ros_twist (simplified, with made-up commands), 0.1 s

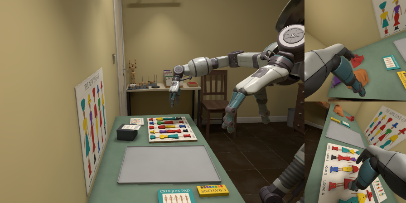R 605 -587 174, 1 3 -100, 47 88 3, 53, tips 22 8 153, 21 108 155, 9 55 93. L 498 416 403, 2 1 -100, -94 -35 -3, 119, tips 22 14 152, 30 -130 154, 6 -130 154. Base. Camera 783 1053 645, -1 -96 -26, -100 1 -2

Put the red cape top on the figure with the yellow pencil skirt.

right_twist: {linear: {x: -0.165, y: -0.112, z: 0.016}, angular: {x: 0.02, y: -0.01, z: -0.84}}
right_gripper: {position: 0.053}
right_thumb: {thumb_x: 0.000, thumb_y: 0.000, thumb_z: 0.000}
right_index: {index_x: 0.000, index_y: 0.000, index_z: 0.000}
right_middle: {middle_x: 0.000, middle_y: 0.000, middle_z: 0.000}
left_twist: {linear: {x: 0.000, y: 0.000, z: 0.000}, angular: {x: 0.00, y: 0.00, z: 0.00}}
left_gripper: {position: 0.119}
left_thumb: {thumb_x: 0.000, thumb_y: 0.000, thumb_z: 0.000}
left_index: {index_x: 0.000, index_y: 0.000, index_z: 0.000}
left_middle: {middle_x: 0.000, middle_y: 0.000, middle_z: 0.000}
cmd_vel: {linear: {x: 0.000, y: 0.000}, angular: {z: 0.00}}
